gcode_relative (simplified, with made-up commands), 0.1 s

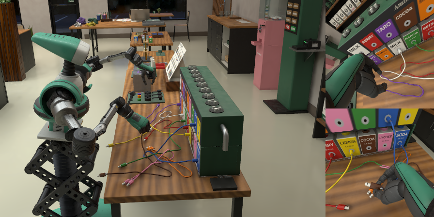R 445 -105 133, 19 50 -84, 83 -54 -13, 4, tips 16 33 124, 16 58 125, 7 45 63, -10 43 56, -22 42 50. L 469 332 262, 1 -1 -100, -98 -17 -1, 13, tips 15 -27 124, 15 -67 125, 7 -43 74, -10 -41 66, -21 -39 60. Base. Camera 480 -1735 875, 3 93 -36, 100 -4 -2

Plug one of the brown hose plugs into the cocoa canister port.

T1 G91 G1 X14.6 Y0.7 Z-4.7 A0.7 B0.0 C-6.6 S0.0
